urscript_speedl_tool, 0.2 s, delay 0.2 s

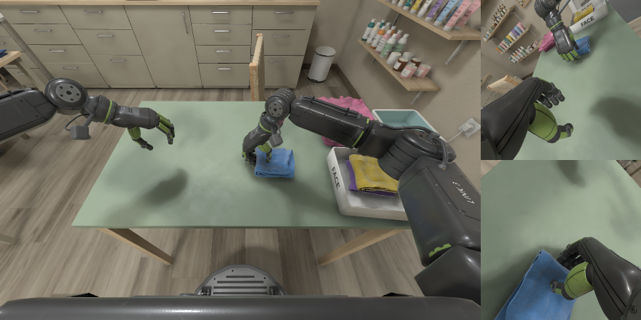R 70 499 387, 34 94 -4, -93 34 10, 32, tips 15 24 124, 21 70 125, 4 72 125, -13 71 122, -28 73 110. L -245 405 381, 13 99 5, -92 14 -36, 46, tips 15 -17 124, 21 -77 125, 4 -78 126, -13 -78 122, -28 -80 109. Base. Head 0 52. Camera 522, 0 79 61, 100 0 0

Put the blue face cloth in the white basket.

speedl(in_tool([-0.001, -0.005, 0.012, 0.00, 0.00, 0.00]), a=5) # right
rq_move(255) # right
set_thumb([0.006, 0.096, -0.036]) # right
set_index([-0.001, -0.055, -0.020]) # right
set_middle([0.000, -0.030, -0.010]) # right
set_ring([0.000, -0.007, 0.000]) # right
set_little([0.000, -0.008, 0.000]) # right
speedl(in_tool([0.000, 0.000, 0.000, 0.00, 0.00, 0.00]), a=5) # left
rq_move(132) # left
set_thumb([0.000, 0.000, 0.000]) # left
set_index([0.000, 0.000, 0.000]) # left
set_middle([0.000, 0.000, 0.000]) # left
set_ring([0.000, 0.000, 0.000]) # left
set_little([0.000, 0.000, 0.000]) # left
set_base([0.000, 0.000, 0.00])
set_head([0.00, 0.00])
